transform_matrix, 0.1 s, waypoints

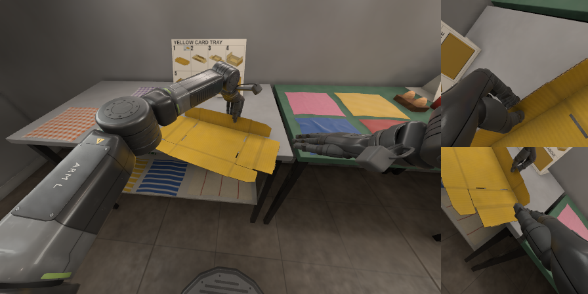R 409 -212 954, 0 0 -100, 93 38 0, 29, tips 56 103 74, 26 141 100, 5 154 102, -18 145 97, -40 123 85. L 711 3 889, -9 4 -100, -93 34 10, 0, tips 15 -36 124, 21 -50 125, 4 -52 124, -13 -49 122, -27 -52 109. Base. Head 6 36. Camera 163 7 1265, 70 9 -71, 10 -99 -2
right matrix: -0.378 0.926 -0.004 0.409 0.926 0.378 -0.001 -0.212 0.001 -0.004 -1.000 0.954; gripper: 0.029; thumb: 0.056 0.103 0.074; index: 0.026 0.141 0.100; middle: 0.005 0.154 0.102; ring: -0.018 0.145 0.097; little: -0.040 0.123 0.085
left matrix: -0.344 -0.934 -0.093 0.711 -0.939 0.342 0.035 0.003 -0.001 0.099 -0.995 0.889; gripper: 0.000; thumb: 0.015 -0.036 0.124; index: 0.021 -0.050 0.125; middle: 0.004 -0.052 0.124; ring: -0.013 -0.049 0.122; little: -0.027 -0.052 0.109
base: 0.000 0.000 0.000
head: 0.106 0.627

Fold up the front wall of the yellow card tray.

right matrix: -0.380 0.925 -0.005 0.409 0.925 0.380 -0.002 -0.212 0.000 -0.005 -1.000 0.953; gripper: 0.028; index: 0.027 0.143 0.097; ring: -0.018 0.144 0.098; little: -0.039 0.123 0.085
left matrix: -0.205 -0.974 -0.095 0.719 -0.979 0.204 0.021 0.019 -0.001 0.098 -0.995 0.888; thumb: 0.016 -0.049 0.120; index: 0.021 -0.043 0.122; middle: 0.004 -0.051 0.124; ring: -0.012 -0.044 0.120; little: -0.027 -0.052 0.110
head: 0.110 0.627
